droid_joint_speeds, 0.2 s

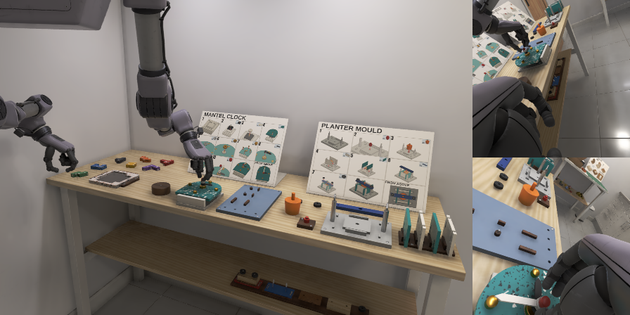R joints 16 -1 55 -23 -102 143, 377 -352 90, -3 -1 -100, -79 -62 3, 23, tips 15 28 124, 22 66 125, 5 66 125, -11 40 64, -27 38 58. L joints 5 -4 85 36 -96 -85, 365 134 115, -14 -4 -99, 0 100 -4, 14, tips 15 -26 109, 23 -67 110, 5 -43 74, -11 -40 66, -27 -38 59. Torso joints 790. Base. Camera -797 -341 511, 95 -11 -28, -11 -99 2

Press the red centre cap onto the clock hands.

[0.00, 0.00, 0.00, 0.00, 0.00, 0.00, 0.74, 0.000, 0.021, -0.002, 0.000, 0.000, 0.000, 0.000, -0.008, -0.003, 0.000, 0.000, 0.000, 0.000, 0.000, 0.000, 0.00, 0.00, 0.00, 0.00, 0.00, 0.00, 0.85, 0.000, 0.000, 0.000, 0.000, 0.000, 0.000, 0.000, 0.000, 0.000, 0.000, 0.000, 0.000, 0.000, 0.000, 0.000, 0.000, 0.000, 0.000, 0.00]
